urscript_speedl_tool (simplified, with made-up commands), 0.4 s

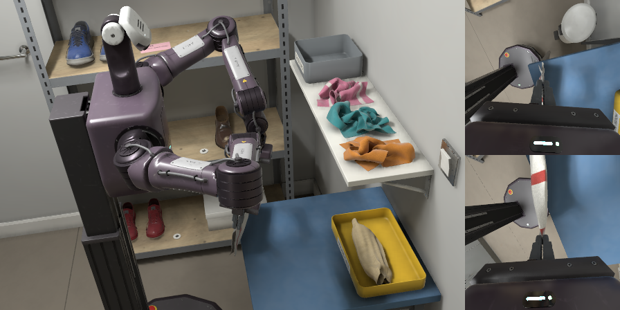R -84 1066 1184, -20 98 5, 95 20 -22, 2. L -32 1065 1411, -11 99 3, 97 11 -23, 2. Base. Camera 1207, -5 57 82, 100 9 0

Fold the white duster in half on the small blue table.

right: speedl(in_tool([0.000, 0.098, 0.069, 0.01, 0.00, 0.00]), a=5)
right: rq_move(255)
left: speedl(in_tool([0.000, 0.094, 0.077, 0.05, 0.00, -0.01]), a=5)
left: rq_move(255)
set_base([0.000, 0.000, 0.000])
